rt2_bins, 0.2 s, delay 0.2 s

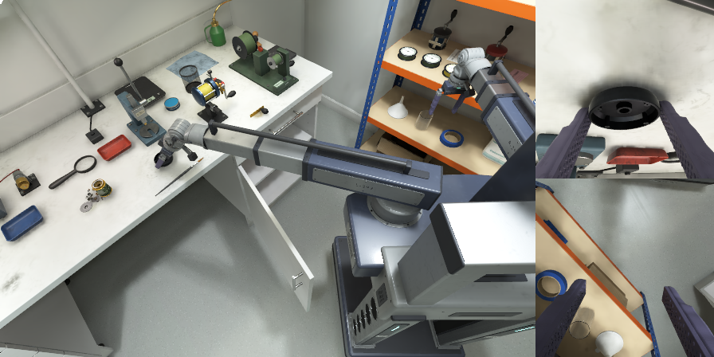R 551 -170 866, 0 0 -100, 0 100 0, 80. L 325 942 917, 21 59 -78, -94 33 0, 71. Camera -368 459 1736, 57 8 -81, 2 -100 -9

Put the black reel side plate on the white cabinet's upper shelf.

0 128 128 128 128 128 128 0 128 126 133 136 125 128 47
